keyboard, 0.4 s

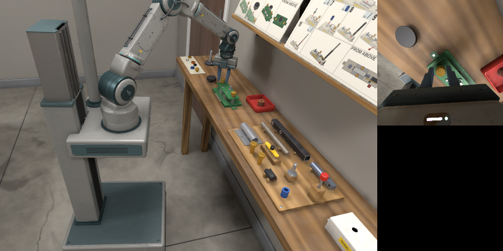R 211 608 1272, 0 100 0, 93 0 -36, 32. Base. Camera 679, 3 58 81, 100 -6 0

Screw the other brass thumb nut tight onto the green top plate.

> f1 s1 q47
